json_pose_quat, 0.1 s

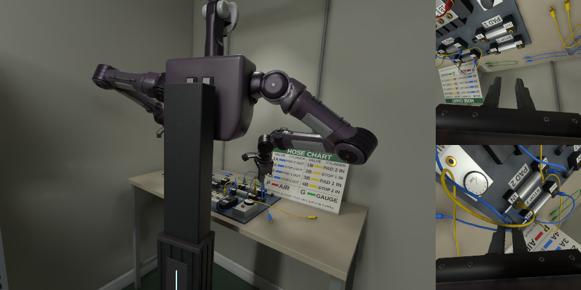R 327 -140 1012, 45 14 -88, 70 56 45, 11. L 430 348 1128, 50 -49 -71, 71 71 1, 24. Base. Camera -699 -360 1339, 90 40 -16, 41 -91 4
{"right": {"position": [0.327, -0.140, 1.012], "rotation": [0.172, 0.439, 0.865, 0.170], "gripper": 0.011}, "left": {"position": [0.430, 0.348, 1.128], "rotation": [0.355, 0.356, 0.853, -0.142], "gripper": 0.024}, "base": [0.000, 0.000, 0.000]}

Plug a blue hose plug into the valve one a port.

{"right": {"position": [0.322, -0.105, 1.017], "rotation": [0.113, 0.482, 0.846, 0.198], "gripper": 0.000}}
